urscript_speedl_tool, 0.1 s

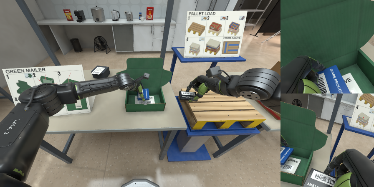R 223 326 344, -37 92 16, 15 -11 98, 27, tips 12 15 124, 17 68 125, 6 45 62, -10 43 56, -22 42 50. L 18 462 494, 41 91 0, 2 -1 -100, 63, tips 15 6 124, 15 -99 126, 6 -45 62, -10 -43 56, -22 -42 51. Base. Head 0 43. Camera 556, 0 68 73, 100 0 0

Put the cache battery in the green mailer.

speedl(in_tool([0.004, -0.003, -0.001, 0.00, 0.00, 0.00]), a=5) # right
rq_move(223) # right
set_thumb([0.000, 0.000, 0.000]) # right
set_index([0.000, 0.000, 0.000]) # right
set_middle([0.000, 0.000, 0.000]) # right
set_ring([0.000, 0.000, 0.000]) # right
set_little([0.000, 0.000, 0.000]) # right
speedl(in_tool([-0.039, -0.007, 0.129, 0.02, -0.02, 0.03]), a=5) # left
rq_move(127) # left
set_thumb([0.000, 0.000, 0.000]) # left
set_index([0.000, 0.000, 0.000]) # left
set_middle([0.000, 0.000, 0.000]) # left
set_ring([0.000, 0.000, 0.000]) # left
set_little([0.000, 0.000, 0.000]) # left
set_base([0.000, 0.000, 0.00])
set_head([0.00, 0.00])
